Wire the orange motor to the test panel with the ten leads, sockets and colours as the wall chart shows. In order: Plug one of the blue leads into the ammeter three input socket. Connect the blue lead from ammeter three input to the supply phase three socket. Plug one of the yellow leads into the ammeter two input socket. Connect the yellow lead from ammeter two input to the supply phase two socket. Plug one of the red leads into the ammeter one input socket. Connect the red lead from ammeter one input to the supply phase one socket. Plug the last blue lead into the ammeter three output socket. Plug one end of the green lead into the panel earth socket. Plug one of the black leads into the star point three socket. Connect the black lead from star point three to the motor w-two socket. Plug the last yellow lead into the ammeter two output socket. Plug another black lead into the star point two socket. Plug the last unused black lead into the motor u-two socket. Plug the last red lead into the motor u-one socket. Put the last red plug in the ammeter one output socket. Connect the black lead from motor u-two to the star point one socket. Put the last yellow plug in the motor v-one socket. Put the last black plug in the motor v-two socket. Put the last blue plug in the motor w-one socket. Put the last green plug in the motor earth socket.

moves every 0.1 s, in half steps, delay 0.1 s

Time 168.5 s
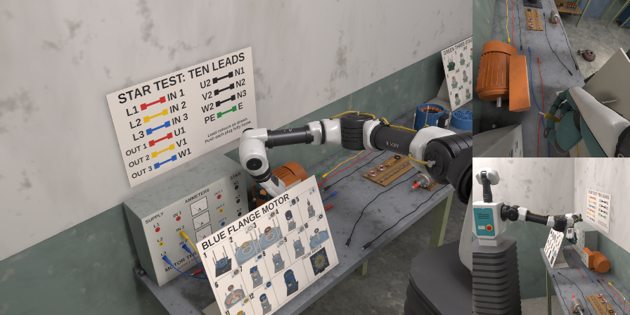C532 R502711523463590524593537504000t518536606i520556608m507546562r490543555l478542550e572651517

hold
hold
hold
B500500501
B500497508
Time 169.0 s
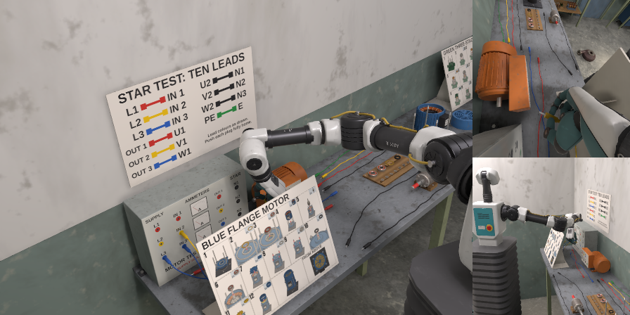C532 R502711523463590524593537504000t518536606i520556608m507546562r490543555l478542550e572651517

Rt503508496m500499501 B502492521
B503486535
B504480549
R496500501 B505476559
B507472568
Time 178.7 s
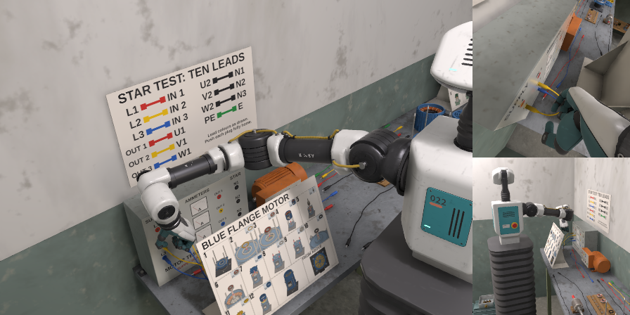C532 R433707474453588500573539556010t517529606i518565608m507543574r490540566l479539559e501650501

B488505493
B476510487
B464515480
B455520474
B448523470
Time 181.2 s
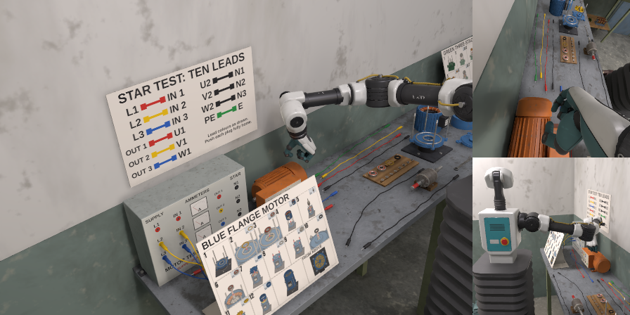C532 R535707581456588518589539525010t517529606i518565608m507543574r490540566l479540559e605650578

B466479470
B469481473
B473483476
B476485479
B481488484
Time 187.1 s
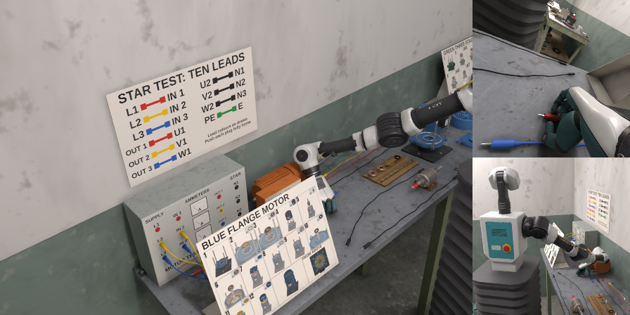C532 R561755561515599506528501404010t517529606i518565607m507543574r490540566l479540559e614682569

R504498501t500504500i500495500
hold
Rt500502500i500500501
Rt501507497i501494497m500500499r500500499l500500499
Rt502514493i503488493m500500497r500500497l500500497
Rt502518490i503484490
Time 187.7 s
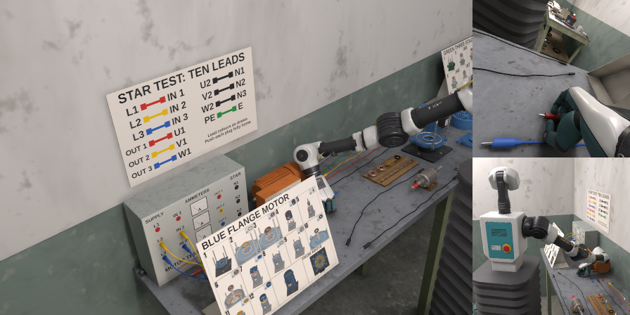C532 R561755562515599506528501404004t518533606i518561607m507543574r490540566l479540559e614682569

Rt501512494i502489494m500500497r500500497
Rt500508497i500492497m500500497r500500497l501501498
Rt499504498i498495498m500500497l501501498
Rt500504498m500500497r500500497l500501498
Ri500494497m500500497r500500497l500500498
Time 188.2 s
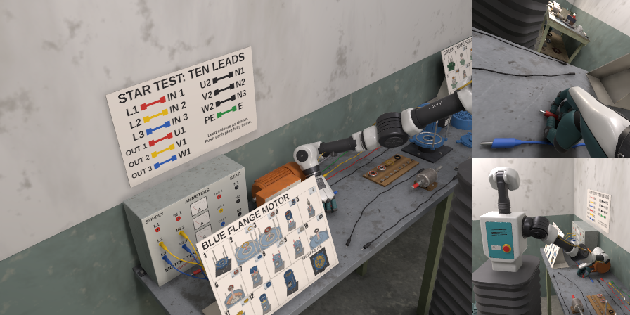C532 R561755562515599506528501404000t519538605i520558606m507543569r490540561l479540555e614682569

Rt500507497i501492497m500500497l500500498
hold
Rm500500497r499501498l500501498
R502496498m500501498
R502490498
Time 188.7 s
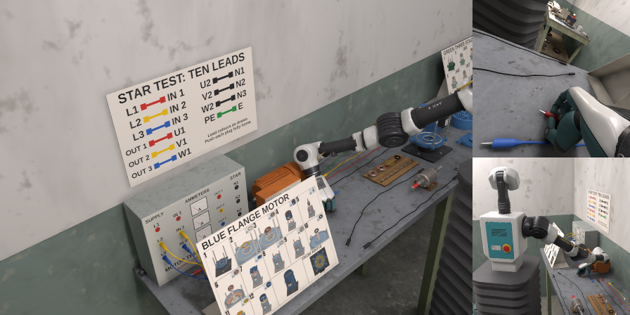C532 R561755561515599506528501404000t518538605i518558607m507543565r490540558l479541552e614682569

R502484500m500501499r500502499
R502472500502500502500t501507497
R502462500503496505500
R502456500508488510500
R504456501514480513500
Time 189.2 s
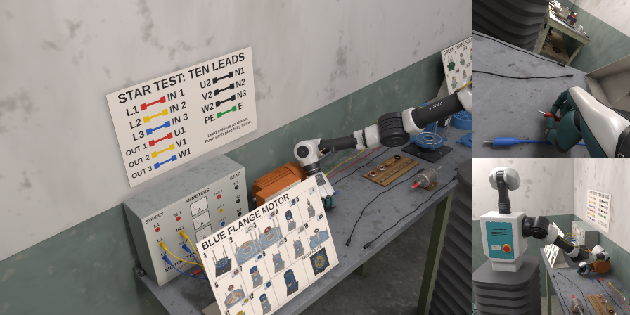C532 R560751562513599507529503404000t518538605i518557607m507545563r490542556l478542551e617683571

R506458499519476516500
R506462499521474519500
R507464497521474519500t501508496i502492495r500501499
R506464499521476519500
R506462499520478520500
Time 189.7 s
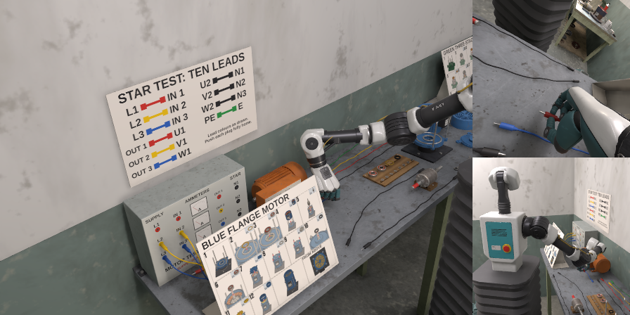C532 R560741563495597524546523414000t518538605i519557607m507545563r490542556l478542551e624686576

R507462497522478521500
R507462497522476521500
R507460497522476521500
R505458497520478522500
R505458497522478523500
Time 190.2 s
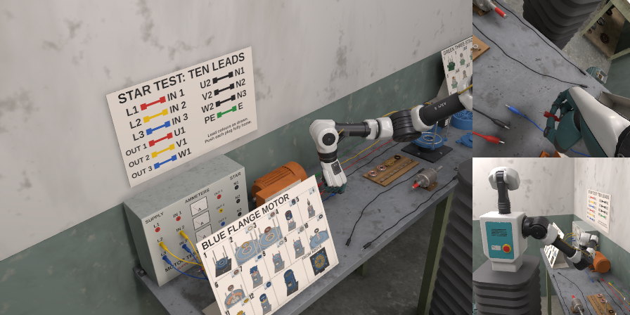C532 R561732563471587539556548432000t518538605i519557607m507545563r490543556l478542551e630686582

R505458495522478521500
R503456495522478521500
R501452494520478522500
R502450492520478522500
R500448492520480522500
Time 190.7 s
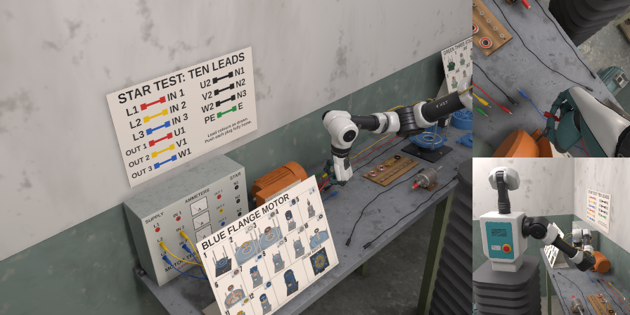C532 R560720563446571546555571455000t519538605i519557607m507545563r490543556l478542551e634684587

R498444491521478525500
R498440489519478524500
R496436489519478524500
R493434486520478522500
R491430486520476522500
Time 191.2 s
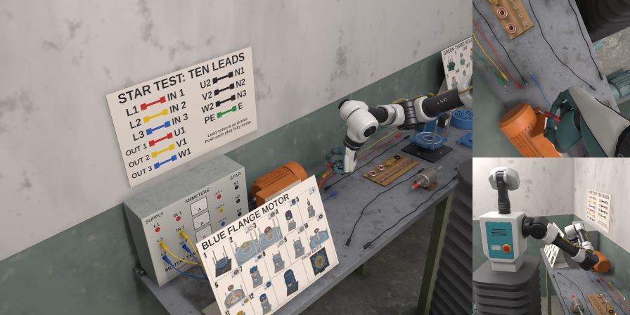C532 R559705561424548544544587479000t519538605i519557607m507545563r490543556l478542551e636680591

R489426483519476524500
R490422482520476522500
R490418482520476522500
R488414481520476522500
R488412479520476520500
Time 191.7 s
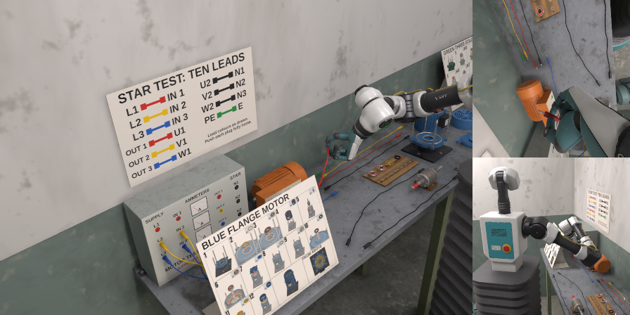C532 R555685557408524532527596504000t519538605i519557607m507545563r490543556l478542551e634675595

R488408479523476519500
R488402477523474519500
R490400478521474517500t500509496i501490495
R492394478523472517500t500508497i501491495
R494394478521474517500t501509496
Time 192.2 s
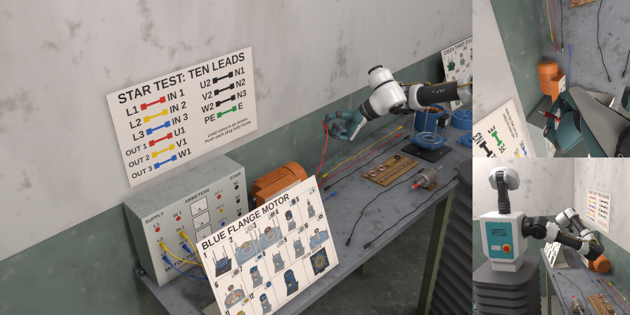C532 R552660551401504512507596526000t518538605i519557607m507545563r490543556l478542551e629667596

R496392479521474517500t501508496
R500392480519474518500t501510495i502489493
R502400480517476518500t501509496i502490494
R506406483513480517500t501508496i502491494
R505416485511482517500t501509496i502490494
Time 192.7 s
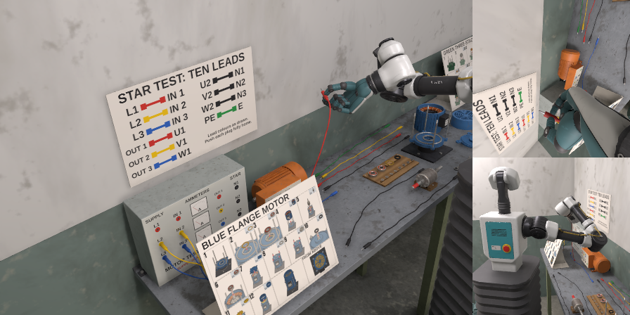C532 R551633546401489488485590542000t518538606i518557607m507545563r490543556l478542551e625655599

R507424485509484516500t501508496i502491494
R507436485507488514500t501509496i502490494
R507444487504490511500t501508496i502491494
R504454489502492511500
R504464491502494509500
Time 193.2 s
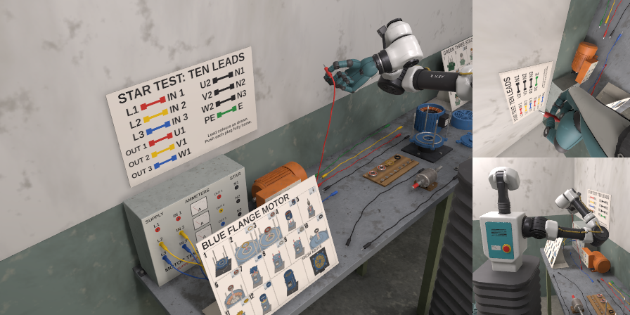C532 R553615543406479475469584545000t518538606i518557607m507545563r490543556l478542551e623648600

R504474493503496507500
R503484495
R503490495
R501494494
hold
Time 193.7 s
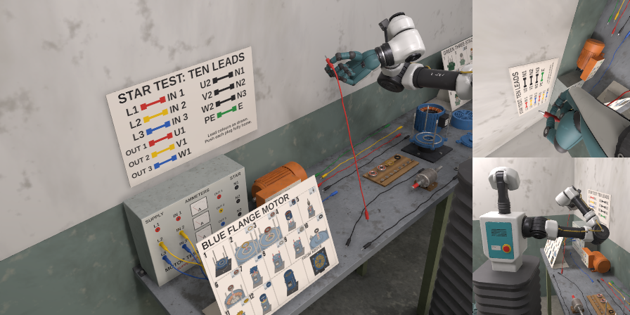C532 R554609542407475471464582545000t519538606i519557607m507545563r490543556l478542551e623646601

hold
hold
hold
hold
R499496494
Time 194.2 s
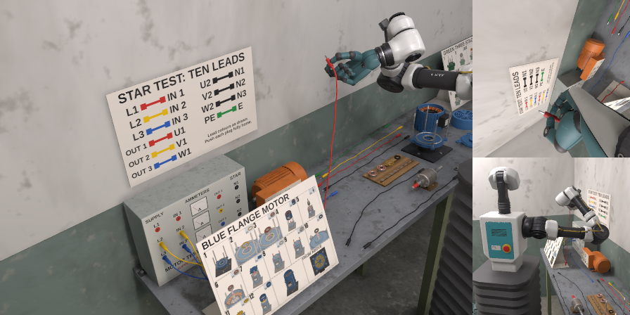C532 R553609542407475471464582545000t519538606i519557607m507545563r490543556l478542551e623646600

hold
hold
R501496494
hold
hold
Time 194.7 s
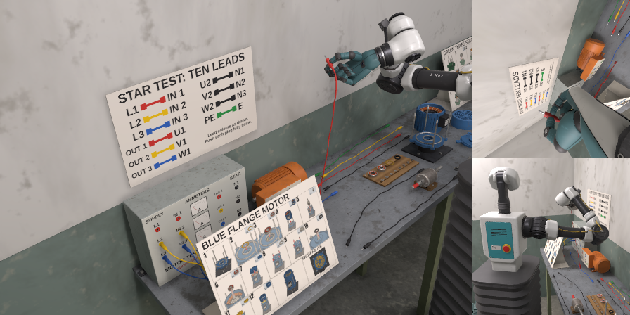C532 R553609542407475472464582545000t519538606i519557607m507545563r490543556l478542551e622647600

hold
hold
hold
hold
hold
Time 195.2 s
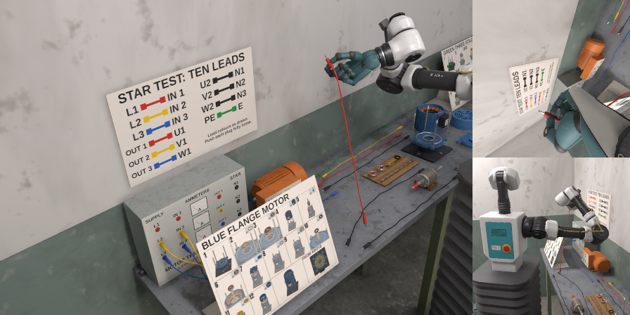C532 R553609542407475471464582545000t519538606i519557607m507545563r490543556l478542551e622647600

hold
hold
hold
hold
hold
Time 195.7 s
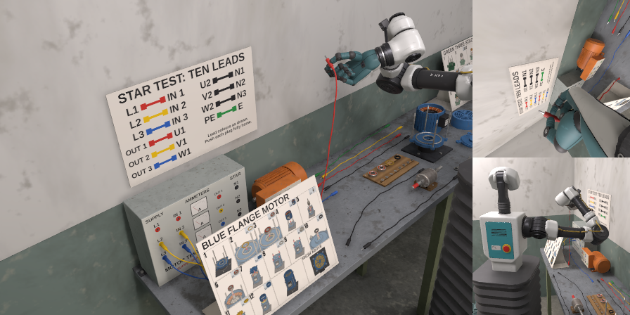C532 R553609542407475471464582545000t519538606i519557607m507545563r490543556l478542551e622647600

hold
Rt500507497
hold
hold
hold
